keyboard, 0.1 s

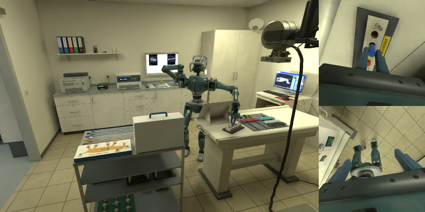R 262 447 2108, 0 100 0, -89 0 45, 110. L 780 785 1630, 0 100 1, -57 -1 82, 19. Base. Camera 876, 0 34 94, 100 1 0

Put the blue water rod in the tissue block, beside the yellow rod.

L> f2 x8
